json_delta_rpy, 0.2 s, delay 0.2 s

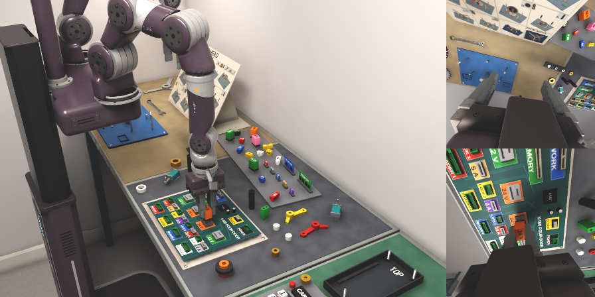R 186 -442 61, 0 1 -100, 100 -7 0, 20. L 387 146 289, 0 0 -100, 0 -100 0, 94. Base. Camera -301 -1407 846, 43 76 -48, 86 -51 -3

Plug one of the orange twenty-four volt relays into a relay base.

{"right": {"position": {"x": -0.3, "y": 0.5, "z": -4.8}, "rotation": {"roll": -0.1, "pitch": -0.3, "yaw": 0.0}, "grip": 0.00}}
